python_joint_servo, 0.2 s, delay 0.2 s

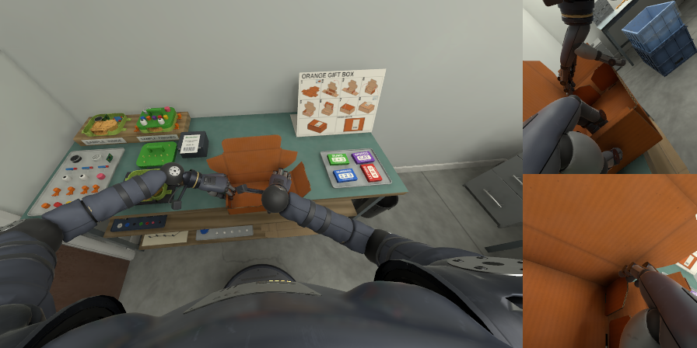R joints 19 22 -58 117 -12 -98 75, 436 -89 63, 7 -2 -100, 94 -33 7, 96, tips 16 -34 109, 21 128 109, 5 129 110, -12 128 106, -30 122 87. L joints 46 46 -76 92 111 -45 -75, 443 92 47, 1 -26 -96, 5 96 -26, 4, tips 16 -38 124, 23 -57 125, 5 -57 125, -10 -44 57, -22 -42 51. Torso joints 770. Base. Head -6 56. Camera 118 -8 669, 56 -6 -83, -10 -99 0
right.servo_j([0.336, 0.389, -1.007, 2.036, -0.210, -1.715, 1.311])
right.gripper.move(0.096)
right.move_thumb(0.016, -0.034, 0.109)
right.move_index(0.021, 0.128, 0.109)
right.move_middle(0.005, 0.129, 0.110)
right.move_ring(-0.012, 0.128, 0.106)
right.move_little(-0.030, 0.122, 0.087)
left.servo_j([0.809, 0.798, -1.321, 1.609, 1.944, -0.778, -1.316])
left.gripper.move(0.004)
left.move_thumb(0.016, -0.038, 0.124)
left.move_index(0.023, -0.057, 0.125)
left.move_middle(0.005, -0.057, 0.125)
left.move_ring(-0.010, -0.044, 0.057)
left.move_little(-0.022, -0.042, 0.051)
torso.move(0.770)
base.move(0.000, 0.000, 0.000)
head.move(-0.105, 0.976)

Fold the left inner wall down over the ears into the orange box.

right.servo_j([0.335, 0.388, -0.992, 2.018, -0.169, -1.708, 1.303])
right.move_thumb(0.015, -0.034, 0.109)
right.move_middle(0.005, 0.120, 0.115)
right.move_little(-0.030, 0.124, 0.086)
left.servo_j([0.683, 0.787, -1.190, 1.510, 2.169, -0.842, -1.580])
left.gripper.move(0.000)
left.move_thumb(0.020, -0.065, 0.111)
left.move_index(0.020, -0.042, 0.118)
left.move_middle(0.005, -0.043, 0.117)
left.move_ring(-0.010, -0.043, 0.056)
